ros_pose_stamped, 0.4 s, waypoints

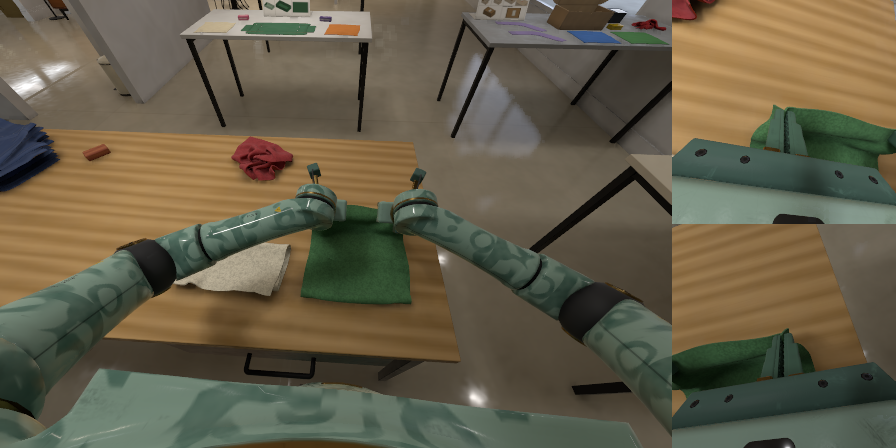R 550 -115 919, 63 0 -77, 0 -100 0, 4. L 548 66 920, 63 -2 -77, -2 -100 1, 4. Base. Camera 127 6 1421, 60 5 -80, 8 -100 0
right_pose: {position: {x: 0.5502, y: -0.1148, z: 0.9192}, orientation: {x: -0.942, y: 0.002, z: -0.336, w: 0.001}}
right_gripper: {position: 0.0036}
left_pose: {position: {x: 0.5482, y: 0.0662, z: 0.9195}, orientation: {x: 0.941, y: -0.006, z: 0.337, w: 0.010}}
left_gripper: {position: 0.0036}
base: {forward: 0.0000, left: 0.0000, turn_left: 0.000}

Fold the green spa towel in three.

right_pose: {position: {x: 0.5471, y: -0.1155, z: 0.9212}, orientation: {x: -0.941, y: 0.003, z: -0.337, w: -0.001}}
right_gripper: {position: 0.0016}
left_pose: {position: {x: 0.5449, y: 0.0667, z: 0.9215}, orientation: {x: 0.941, y: -0.005, z: 0.338, w: 0.009}}
left_gripper: {position: 0.0001}
base: {forward: -0.0755, left: 0.0000, turn_left: 0.002}
